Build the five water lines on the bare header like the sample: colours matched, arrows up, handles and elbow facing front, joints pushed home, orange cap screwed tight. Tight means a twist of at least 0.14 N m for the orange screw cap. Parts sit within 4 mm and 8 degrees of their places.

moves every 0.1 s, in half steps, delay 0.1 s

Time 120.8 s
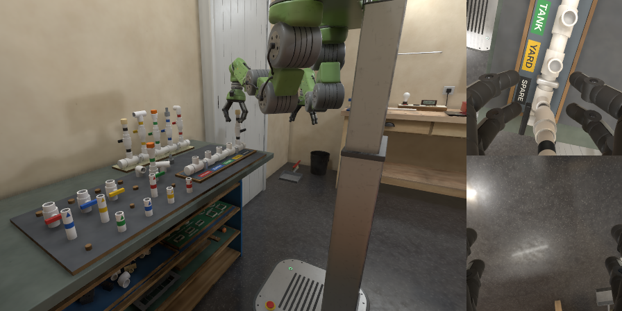C518 R602561608500600500425500567126t518426647i518574647m482574647r482426647e596526536 L500548553491599486405496532047t518532647i518468646m482469646r482532646e525502489

L448516466502472500500t500498500i500502500m500501500r500499500
L421526450504456499500t500494499i500508499m500508499r500492499
L407532441506442499500t500501501i500498501m500498501r500502501
L399534437506428499500r500502501
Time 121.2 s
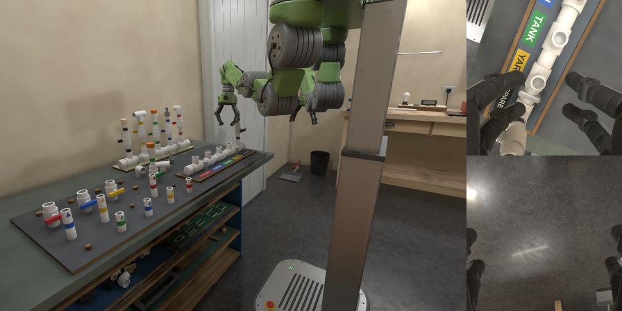C518 R602561608500600500425500567126t518426647i518574647m482574647r482426647e596526536 L488552546495599486400496508036t518526646i518474646m482474646r482526646e520504485

L400532439506422499500
L404532440506420500500
L406532439507420502500e452522467
L408530441505420503500
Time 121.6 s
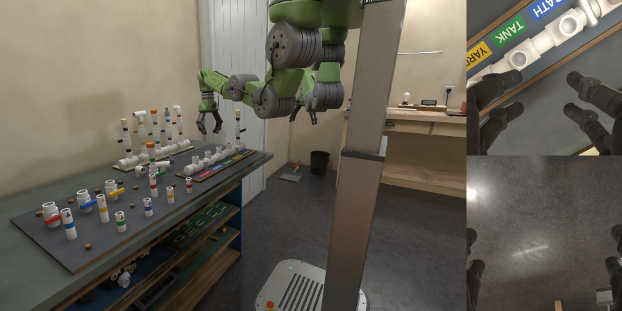C518 R602561608500600500425500567126t518426647i518574647m482574647r482426647e596526536 L468559534503599490411498454042t518529647i518471647m482471647r482529647e510506478

L408530441505418503500
L407530441505418505500
L406532439506420507500
L406530439504422507500
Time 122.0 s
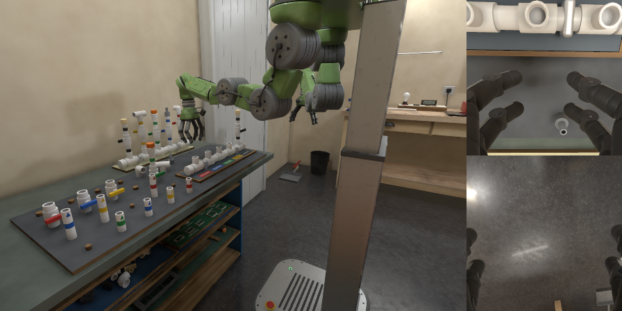C518 R602561608500600500425500567126t518426647i518574647m482574647r482426647e597526536 L448566522505600495452498412043t518529647i518471647m482471647r482529647e500509471

L404532438504424507500
L407532441502430508500
L411530444502440508500
L426524453501454506500
